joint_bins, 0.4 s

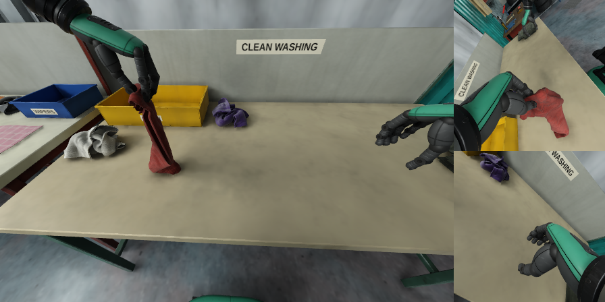R joints 50 112 -28 127 98 -55 24, 440 -359 1001, 0 1 -100, 100 10 0, 59, tips 15 10 124, 21 84 126, 4 84 126, -12 85 122, -28 87 109. L joints 108 60 -67 92 123 -89 -39, 491 203 1101, 1 -5 -100, -16 99 -6, 3, tips 15 -36 126, 22 -54 127, 3 -54 126, -13 -48 122, -28 -49 109. Torso joints 184. Base. Head 3 32. Camera 177 4 1234, 73 4 -68, 5 -100 -1

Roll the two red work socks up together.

127 128 127 128 127 129 128 158 128 128 128 128 128 128 128 128 128 128 128 128 128 128 128 125 121 117 138 115 142 142 0 128 128 128 128 128 128 128 128 128 128 128 128 128 128 128 129 128 128 128 128 128
